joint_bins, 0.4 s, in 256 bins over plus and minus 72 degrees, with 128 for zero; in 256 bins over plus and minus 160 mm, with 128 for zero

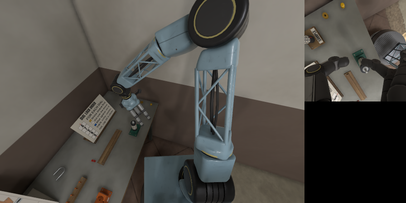R joints 1 30 50 121 -42 52 -143, 493 301 156, 7 -16 -98, -78 -63 5, 31, tips 0 -28 158, 30 121 159, 0 26 160, -30 122 160. Torso joints 452. Base. Camera 17 199 820, 64 -3 -76, -4 -100 0

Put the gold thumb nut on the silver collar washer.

123 136 118 120 93 131 102 55 128 128 128 128 129 128 128 128 128 128 129 126 128 128 128 128
